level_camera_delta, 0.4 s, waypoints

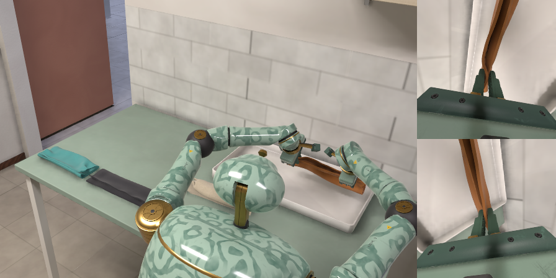R 525 847 1211, 36 77 53, 43 -64 64, 7. L 349 845 1328, 35 77 54, -43 64 -63, 11. Base. Camera 972, 1 50 87, 100 -2 0

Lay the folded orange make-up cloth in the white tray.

R553537579515500490499 L551536580516500490497 B500500500
